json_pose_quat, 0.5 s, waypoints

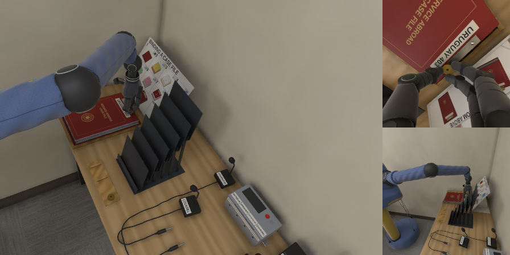R 704 -829 59, 0 0 -100, 95 -30 -1, 9, tips 0 -17 176, 15 20 179, -15 8 175. Base. Camera -247 -946 1014, 67 -13 -73, 0 -98 18
{"arm": {"position": [0.704, -0.829, 0.059], "rotation": [0.003, -0.807, -0.590, 0.001], "gripper": 0.009, "thumb": [0.000, -0.017, 0.176], "index": [0.015, 0.020, 0.179], "middle": [-0.015, 0.008, 0.175]}, "base": [0.000, 0.000, 0.000]}

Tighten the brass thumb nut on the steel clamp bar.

{"arm": {"position": [0.708, -0.825, 0.060], "rotation": [0.003, -0.968, -0.251, -0.001], "gripper": 0.000, "thumb": [0.000, -0.005, 0.171], "index": [0.015, 0.009, 0.175], "middle": [-0.015, 0.009, 0.175]}}
